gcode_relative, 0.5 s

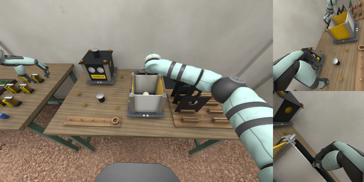R 659 -43 988, 21 -1 -98, 98 5 21, 0, tips 13 38 104, 18 46 105, 4 46 105. L 438 426 1122, 0 0 -100, -82 57 0, 34, tips 13 -16 104, 18 -63 106, 3 -62 105. Base. Head 2 42. Camera 129 5 1393, 67 2 -74, 3 -100 0

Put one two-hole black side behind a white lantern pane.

T1 G91 G1 X-0.5 Y-0.1 Z4.6 A0.0 B0.0 C0.0 S1.8
T1 M100 (thumb) -3.7 -32.9 17.9
T1 M100 (index) 1.6 25.1 12.7
T1 M100 (middle) 0.3 17.4 8.4
T2 G91 G1 X0.0 Y0.0 Z0.0 A0.0 B0.0 C0.0 S34.2
